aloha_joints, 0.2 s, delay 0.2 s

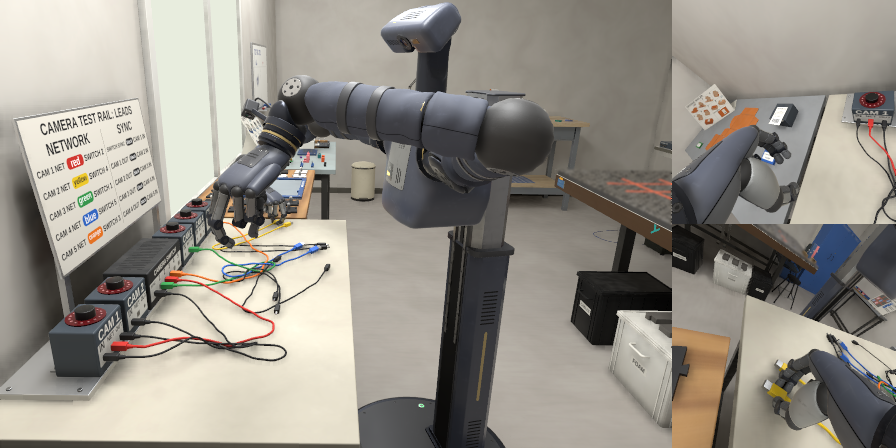R joints 88 70 -126 57 -57 95 22, 351 -584 14, -5 -5 -100, -74 67 0, 10, tips 16 36 123, 24 62 124, 6 61 124, -10 40 62, -21 39 56. L joints 137 70 -122 119 -107 85 -98, 497 362 298, 4 -6 -100, -82 -58 0, 34, tips 15 -23 124, 24 -71 125, 7 -72 125, -10 -40 66, -22 -39 60. Torso joints 675. Base. Camera 512 1080 544, -21 -93 -31, -98 22 1
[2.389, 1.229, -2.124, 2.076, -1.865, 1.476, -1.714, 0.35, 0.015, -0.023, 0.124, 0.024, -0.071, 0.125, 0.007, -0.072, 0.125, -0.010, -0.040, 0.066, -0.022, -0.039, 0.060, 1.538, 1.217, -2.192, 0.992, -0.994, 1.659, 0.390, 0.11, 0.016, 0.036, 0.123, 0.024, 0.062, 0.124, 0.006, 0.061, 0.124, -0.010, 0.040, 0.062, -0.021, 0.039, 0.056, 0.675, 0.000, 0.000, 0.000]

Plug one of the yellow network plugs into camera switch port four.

[2.390, 1.232, -2.124, 2.078, -1.865, 1.477, -1.715, 0.35, 0.015, -0.023, 0.124, 0.024, -0.071, 0.125, 0.007, -0.072, 0.125, -0.010, -0.040, 0.066, -0.021, -0.039, 0.060, 1.612, 1.257, -2.180, 1.048, -1.041, 1.713, 0.426, 0.00, 0.020, 0.067, 0.107, 0.021, 0.044, 0.118, 0.005, 0.045, 0.117, -0.010, 0.040, 0.058, -0.021, 0.040, 0.053, 0.675, 0.000, 0.000, 0.000]
